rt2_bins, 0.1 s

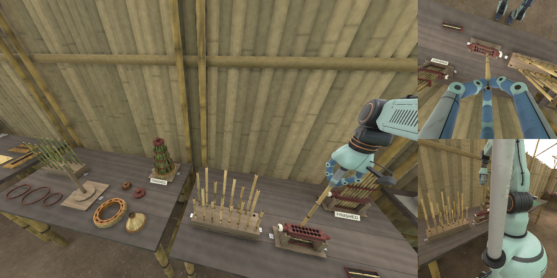R 454 -143 460, 0 0 -100, 27 96 0, 5, tips 0 -9 146, 10 6 146, -10 6 146. Base. Head 11 34. Camera 57 227 854, 82 16 -56, 19 -98 0

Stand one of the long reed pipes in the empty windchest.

0 128 127 127 129 128 129 240 128 128 128 128 128 128 128 128 128 128 128 128 128 128
